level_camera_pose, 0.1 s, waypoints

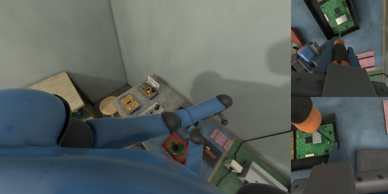R 401 777 236, 45 73 51, 75 0 -66, 2. L 404 655 266, 0 100 0, 98 0 22, 33. Base. Camera 1622, 0 83 56, 100 0 0
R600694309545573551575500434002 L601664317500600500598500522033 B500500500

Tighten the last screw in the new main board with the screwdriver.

R600694309544574551575500434000 L601663317500600500588500548023
